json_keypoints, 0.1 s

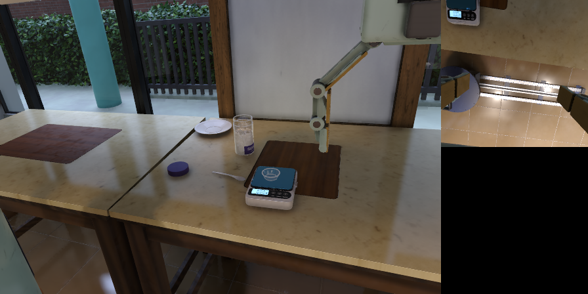R 386 -549 250, 0 0 -100, 0 -100 0, 176. Camera -73 -473 476, 83 35 -43, 35 -93 -9
{"arm": {"points": [385.8, -549.4, 369.7, 385.7, -451.5, 249.6, 385.8, -647.4, 249.7]}}

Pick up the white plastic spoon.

{"arm": {"points": [385.8, -549.5, 347.7, 385.8, -451.5, 227.7, 385.8, -647.4, 227.7]}}
